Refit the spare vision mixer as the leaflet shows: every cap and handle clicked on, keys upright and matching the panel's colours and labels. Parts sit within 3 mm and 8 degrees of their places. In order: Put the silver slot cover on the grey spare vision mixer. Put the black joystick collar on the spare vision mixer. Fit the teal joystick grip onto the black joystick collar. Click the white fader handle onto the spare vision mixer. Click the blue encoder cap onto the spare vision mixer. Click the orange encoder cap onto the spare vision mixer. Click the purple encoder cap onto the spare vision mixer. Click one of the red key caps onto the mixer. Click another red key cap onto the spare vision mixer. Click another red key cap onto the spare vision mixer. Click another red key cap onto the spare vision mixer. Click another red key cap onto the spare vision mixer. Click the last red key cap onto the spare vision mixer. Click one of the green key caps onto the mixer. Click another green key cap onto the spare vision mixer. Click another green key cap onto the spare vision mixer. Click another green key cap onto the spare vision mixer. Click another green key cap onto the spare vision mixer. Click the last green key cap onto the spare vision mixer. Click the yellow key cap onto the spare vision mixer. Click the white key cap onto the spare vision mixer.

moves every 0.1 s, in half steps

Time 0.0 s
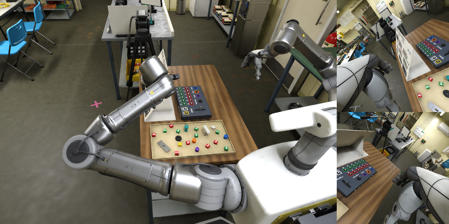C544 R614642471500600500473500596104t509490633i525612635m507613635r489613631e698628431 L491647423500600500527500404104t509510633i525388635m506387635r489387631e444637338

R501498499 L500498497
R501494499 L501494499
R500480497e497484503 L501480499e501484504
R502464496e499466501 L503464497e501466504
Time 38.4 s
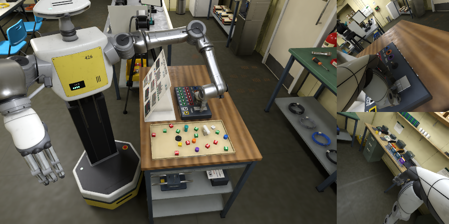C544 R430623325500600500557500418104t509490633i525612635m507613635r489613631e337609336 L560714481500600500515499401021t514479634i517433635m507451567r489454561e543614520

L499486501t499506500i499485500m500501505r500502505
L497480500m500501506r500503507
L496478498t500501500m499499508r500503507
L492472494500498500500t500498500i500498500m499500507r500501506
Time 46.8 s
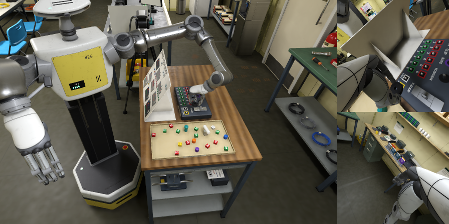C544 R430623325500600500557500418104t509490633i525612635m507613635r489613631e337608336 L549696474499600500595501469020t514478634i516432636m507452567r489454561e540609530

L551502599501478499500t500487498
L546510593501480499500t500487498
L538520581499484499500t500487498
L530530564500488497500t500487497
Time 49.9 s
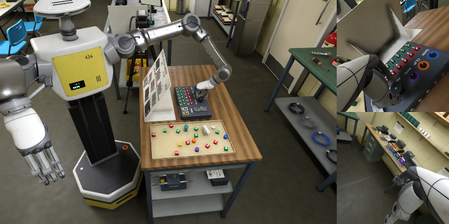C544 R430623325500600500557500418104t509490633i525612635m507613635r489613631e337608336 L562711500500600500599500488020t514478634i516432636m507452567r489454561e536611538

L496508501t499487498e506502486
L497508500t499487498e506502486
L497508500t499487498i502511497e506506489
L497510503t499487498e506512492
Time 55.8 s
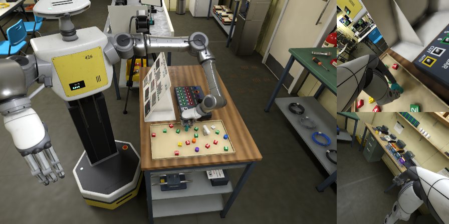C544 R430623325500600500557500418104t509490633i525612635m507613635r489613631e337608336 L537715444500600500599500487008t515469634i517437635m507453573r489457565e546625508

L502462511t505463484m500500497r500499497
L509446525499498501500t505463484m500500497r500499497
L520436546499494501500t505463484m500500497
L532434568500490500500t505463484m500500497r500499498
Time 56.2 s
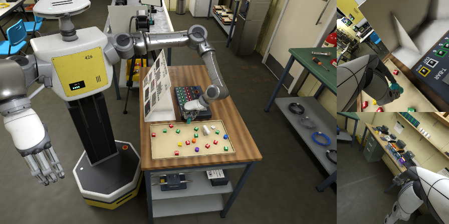C544 R430623325500600500557500418104t509490633i525612635m507613635r489613631e337608336 L541704451500600499599500490008t515469634i517437635m507452570r489456562e545618516

L538444584500488500500t505463484m500499498
L541456594500488500500t505463484r500498499
L544468597503488500500t505463484m500499499
L545476599503486500500t505463484
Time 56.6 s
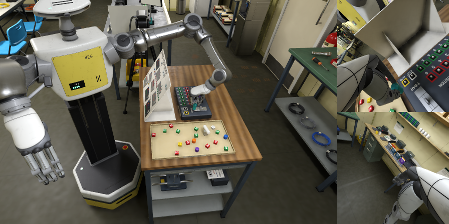C544 R430623325500600500557500418104t509490633i525612635m507613635r489613631e337608336 L550696471500600500600500499009t515469634i517437635m507451568r489454561e539609531

L547486600501486501500t505463484i507535482
L545494602500486500500t505463484
L540504593501488499500t505463484
L536510583501490499500t504464484
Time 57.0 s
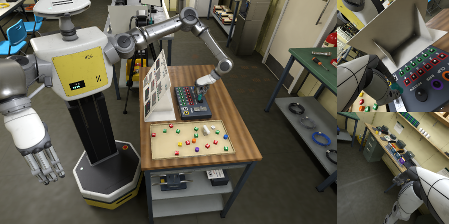C544 R430623325500600500557500418104t509490633i525612635m507613635r489613631e337608336 L559695492499600499600501509009t515469634i517436635m507451568r489453561e533604541

L528516564501492499500t504464484
L519522545501494499500t504464484
L509522525501496499500t504464485i507536481
L502516511t504464485
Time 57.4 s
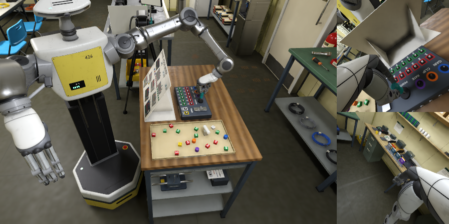C544 R430623325500600500557500418104t509490633i525612635m507613635r489613631e337608336 L563700500499600500599501513009t515468634i517436636m507451568r489453561e533605543

L498506504t504464485
Lt505464485i507536481
Lt505464485
L497498500t505464485
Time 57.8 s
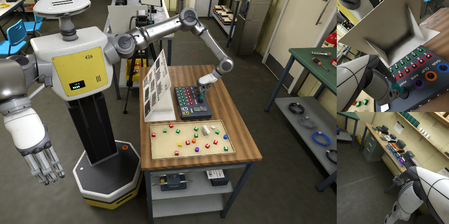C544 R430623325500600500557500418104t509490633i525612635m507613635r489613631e337608336 L563701500500600500599500513009t515468634i517436636m507451568r489453561e533605543

Lt504464485
L493500498500500497500t504464485
L492502497500500494500t504464485
L493502498t504464485
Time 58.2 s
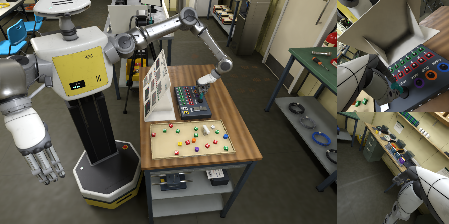C544 R430623325500600500557500418104t509490633i525612635m507613635r489613631e337608336 L563701500502600500599498513009t515468634i517436636m507451568r489453561e532605543

L494502500t504464485
L497506500t504464485
L497510500t504464485
L497510500501500499500t504464485
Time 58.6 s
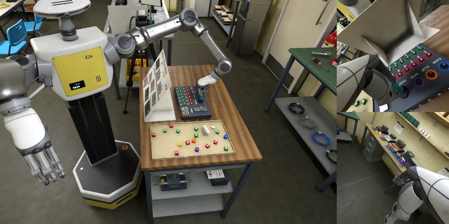C544 R430623325500600500557500418104t509490633i525612635m507613635r489613631e337608336 L562703500502600500599498513009t515468634i517436636m507451568r489453561e533605543

L497508500t504464485
L496508501t504464485
L497510503t504464485
L499510501t504464485
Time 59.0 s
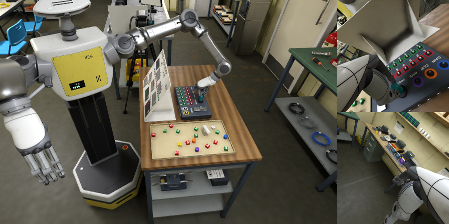C544 R430623325500600500557500418104t509490633i525612635m507613635r489613631e337608336 L562705500503600501599497513009t515468634i517436636m507451568r489453561e533606542

L497510500t504464485
L497514500t504464485
L499518501t504464485
L499520501t504464485
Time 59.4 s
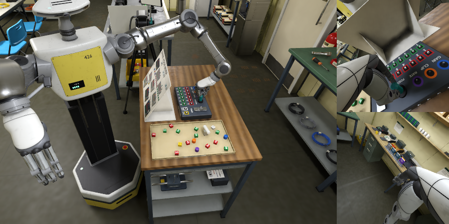C544 R429623325500600500557500418104t509490633i525612635m507613635r489613631e337608336 L562706500503600501599497513009t515469634i517436635m507451568r489453561e534607542

L497520500t504464485
Lt504464485
L499514501t504464485
L500508500t504464485
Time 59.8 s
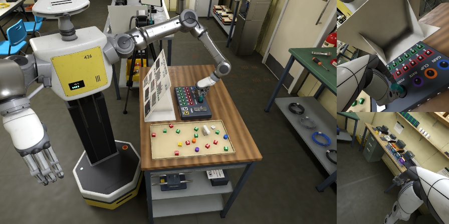C544 R429623325500600500557500418104t509490633i525612635m507613635r489613631e337608336 L562706500503600501599497513009t515469634i517437635m507451568r489453561e534607542

L499504501t504464485
L499500501t504464485
L497496500t504464485
L497492500t504464485
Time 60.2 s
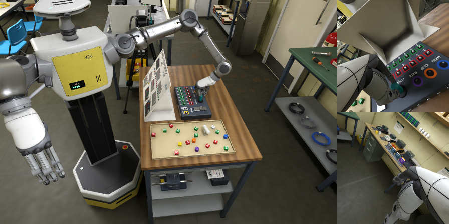C544 R430623325500600500557500418104t509490633i525612635m507613635r489613631e337608336 L562706500503600501599497513009t515469634i517436635m507451568r489453561e533606542

L497490500t504464485
L497494500t504464485
L497496500t504464485
Lt504464485
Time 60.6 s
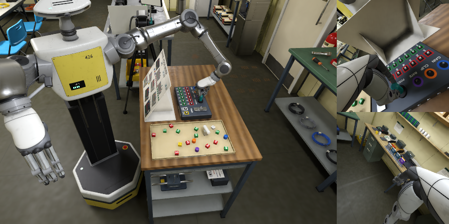C544 R430623325500600500557500418104t509490633i525612635m507613635r489613631e337608336 L562706500502600501599497513009t515469634i517436635m507451568r489453561e533606542

Lt504464485
Lt504464485
Lt504464485
L497496500t502477493i504523491
L497498500t500496499i500504499
Lt500501500i500499500
hold
L497496500t500500499
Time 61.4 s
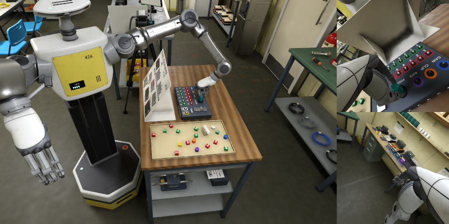C544 R430623325500600500557500418104t509490633i525612635m507613635r489613631e337608336 L562706500503600501599497513012t515471634i517434636m507451568r489453561e533606542

L497494500t500500499i500500499
L497492500t499503500i499497500
L497486500t499506500i499490499m500500502r500502504
L497482500t499509501i500486500m500502508r500501506
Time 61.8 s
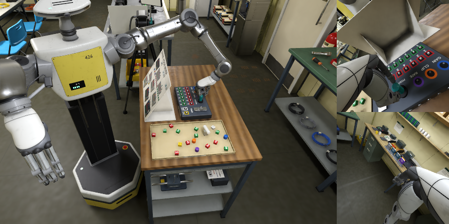C544 R430623325500600500557500418104t509490633i525612635m507613635r489613631e337608336 L563704500503600501599497513017t515474634i516430635m507451568r489454561e533606542

L497480497t499505501i500491500m500501505r500501506
L496478487500498500500t500501500m499501508r500501506
L497474470500496500500t500498500m499500506r500502505
L499472448499494501500
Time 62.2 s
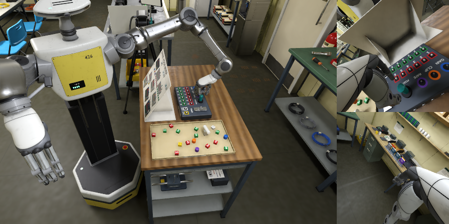C544 R430623325500600500557500418104t509490633i525612635m507613635r489613631e337608336 L563700496503600501599497515025t514478634i516421635m507453577r490456570e533605542

L499476421499492501500e520514466
L500482404500490503500m500500501e527520452
L500488395500490500500m500500501
L500496395500490500500
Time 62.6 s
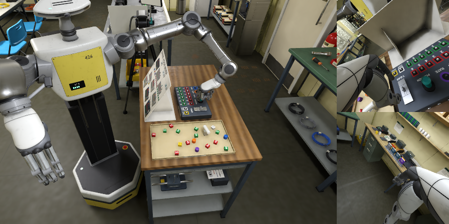C544 R430623325500600500557500418104t509490633i525612635m507613635r489613631e337608336 L563696477501600501598498521024t514477634i516421635m506453579r489457571e538608534

L499502394499490501500
L499508394499490501500
L499514397497490500500
L498522402497490500500
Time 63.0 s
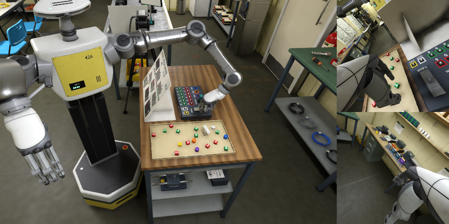C544 R430623325500600500557500418104t509490633i525612635m507613635r489613631e337608336 L564698455500600501596500528024t514477634i516421635m506453580r489457571e543616520

L499530415499490499500
L498536432499492499500
L497540454
L499536474499498499500
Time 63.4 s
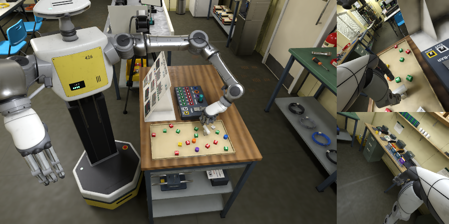C544 R430623325500600500557500418104t509490633i525612635m507613635r489613631e337608336 L565706439499600501594500533024t514477634i516421635m506453580r489457571e546624509

L498526489499498499500
L497516497
hold
hold
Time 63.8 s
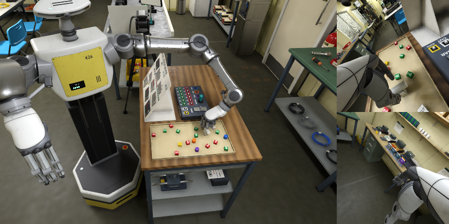C544 R430623325500600500557500418104t509490633i525612635m507613635r489613631e337608336 L565710437500600500594500534024t514477634i516421635m506453580r489457571e546626507

hold
L497506503t501497500i500503500
L497514503500502500500t501495500i500505500
L497518503i500505500
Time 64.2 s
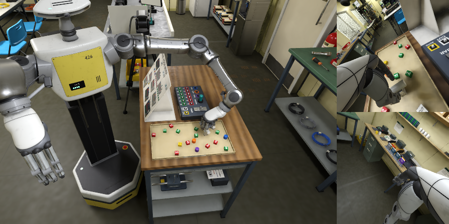C544 R430623325500600500557500418104t509490633i525612635m507613635r489613631e337608336 L565712438500600500594500533019t515474634i516424636m506453580r489457571e546627506

L497516500499502499500t501496500i500505500
L497512500t501496500i500505500
L497506503i500505500
L497502503500500500500t501496500i500506500
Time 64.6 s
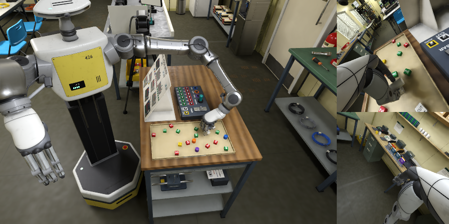C544 R430623325500600500557500418104t509490633i525612635m507613635r489613631e337608336 L565715438500600500594500533012t515470634i517429636m506453580r489457571e546629506

Lt501496500i500506500
Li500506500
Lt500496500i500506500
Lt500494499i501508498
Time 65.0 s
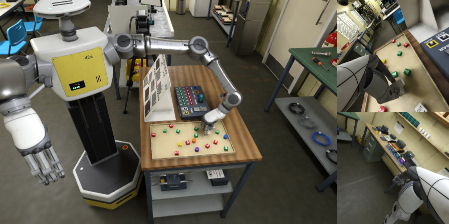C544 R430623325500600500557500418104t509490633i525612635m507613635r489613631e337608336 L565715438500600500594500533007t516467635i517434636m506453580r489457571e546629506

Lt502480493i504521491m500500497r500499498
Lt504467486i507532484r500500497
Lt505463483i507534482m500500496r500500497
Lt505463483i507534482m500500497r500500497
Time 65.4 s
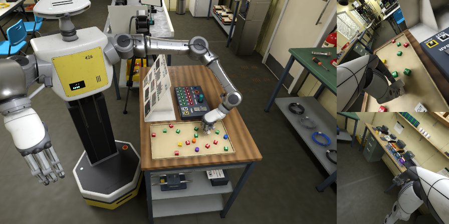C544 R430623325500600500557500418104t509490633i525612635m507613635r489613631e337608336 L565715438500600500594500533005t516466634i517437635m507453576r489457568e546629506

L497494500t504463483m500500497r500500497
L496488501t504463483m500500497r500500497e502490490
L497478503t504464483i507535482m500500497r500500497e502488496
L497462508t504464483m500500497r500499497e501484507
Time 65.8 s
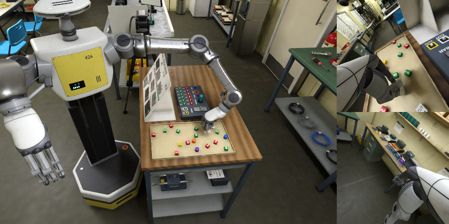C544 R430623325500600500557500418104t509490633i525612635m507613635r489613631e337608336 L565712438500600500594500533005t516465634i517436635m507453573r490456564e546627506

L495448518500502500500t504464483m500500497r500499497e499472517
L495434539500506500500t504464483m500500497
L494432559500508503500t504464483m500500497r500499498
L491438577500510503500t504464483m500499497
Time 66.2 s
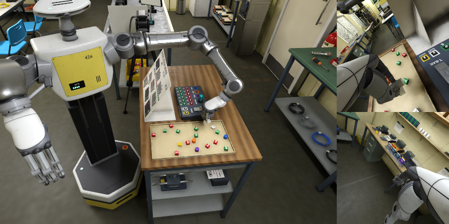C544 R430623325500600500557500418104t509490633i525612635m507613635r489613631e337608336 L564699447500600499596500529005t516465634i517436636m507452569r489455561e545619514

L491450589500512503500t504464483r499498499
L492464596501514504500t504464483
L492476599501514504500t504464483
L491490592501512504500t504464483
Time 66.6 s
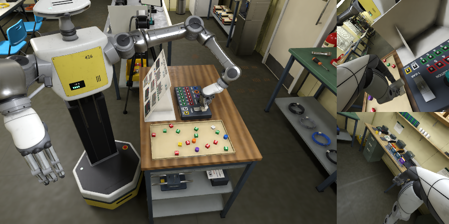C544 R430623325500600500557500418104t509490633i525612635m507613635r489613631e337608336 L562693467498600499598502519005t516465634i517436636m507451568r489453560e541611528

L493502582501512504500t504464483
L494514562501510501500t504464483
L495522545501506501500t504464483
L496520525t504464483
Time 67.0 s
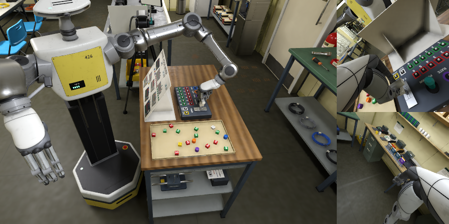C544 R430623325500600500557500418104t509490633i525612635m507613635r489613631e337608336 L561696479496600499599504514005t516465634i517436636m507451568r489453560e538609534

L497514511t504464483
L497506503t504464483
Lt504464483
L496498501t504464483
